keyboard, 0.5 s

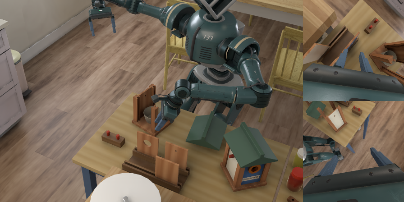R -231 990 1728, 19 81 -56, -95 0 -32, 100. L 43 1097 1157, -44 90 -1, -2 0 100, 36. Base. Camera 1304, 1 64 77, 100 -1 0

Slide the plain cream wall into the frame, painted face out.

L> d26 r1 s111 e19 l2
